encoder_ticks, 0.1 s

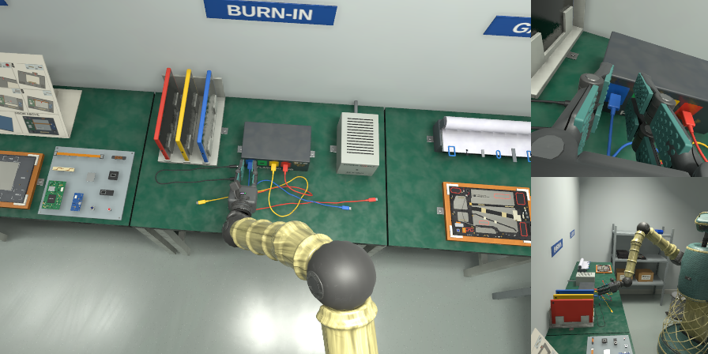R joints 127 12 13 105 38 58 149, 917 -301 97, 82 -45 -35, -48 -88 0, 26. Torso joints 554. Base. Camera 468 -171 1306, 31 -13 -94, -39 -92 0
3497,2184,2199,3237,2477,2712,3746,26,554,0,0,2048

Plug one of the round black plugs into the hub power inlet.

3508,2153,2219,3226,2593,2746,3716,26,554,0,0,2048
